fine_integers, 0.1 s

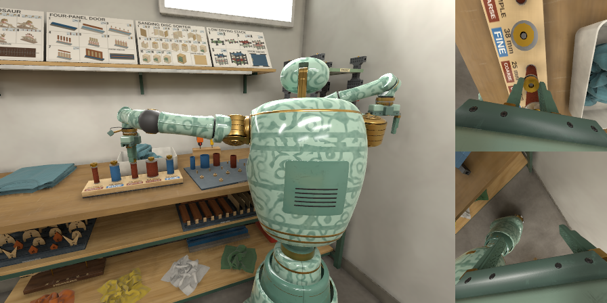R 319 -419 267, 0 0 -100, 0 -100 0, 110. L 262 754 135, 0 0 -100, 100 7 0, 30. Base. Camera -737 209 445, 96 7 -26, 7 -100 -1
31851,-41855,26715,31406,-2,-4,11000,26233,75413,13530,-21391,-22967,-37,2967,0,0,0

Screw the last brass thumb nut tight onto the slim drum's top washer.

31860,-41860,26684,31409,-6,-6,11000,26391,75504,13579,-26590,-16709,-36,46,2,3,1
